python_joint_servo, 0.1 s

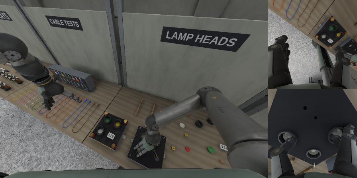R joints 73 23 -121 123 -66 -33 75, 274 -101 65, -1 0 -100, -37 93 0, 83, tips 0 -53 145, 23 91 138, 0 48 147, -23 92 138. L joints 149 63 -142 121 -81 22 -122, 425 381 390, -1 0 -100, 17 -98 0, 126, tips 0 76 145, 23 -74 147, 0 -74 147, -23 -74 147. Torso joints 924. Base. Camera 135 1 802, 69 -1 -73, -1 -100 0
right.servo_j([1.279, 0.398, -2.108, 2.145, -1.146, -0.568, 1.315])
right.gripper.move(0.083)
right.move_thumb(0.000, -0.053, 0.145)
right.move_index(0.023, 0.091, 0.138)
right.move_middle(0.000, 0.048, 0.147)
right.move_ring(-0.023, 0.092, 0.138)
left.servo_j([2.599, 1.099, -2.480, 2.105, -1.414, 0.380, -2.131])
left.gripper.move(0.126)
left.move_thumb(0.000, 0.076, 0.145)
left.move_index(0.023, -0.074, 0.147)
left.move_middle(0.000, -0.074, 0.147)
left.move_ring(-0.023, -0.074, 0.147)
torso.move(0.924)
base.move(0.000, 0.000, 0.000)

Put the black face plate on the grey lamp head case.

right.servo_j([1.276, 0.400, -2.109, 2.142, -1.141, -0.572, 1.309])
right.gripper.move(0.078)
right.move_thumb(0.000, -0.054, 0.145)
right.move_index(0.023, 0.092, 0.138)
right.move_middle(0.000, 0.049, 0.147)
right.move_ring(-0.023, 0.093, 0.138)
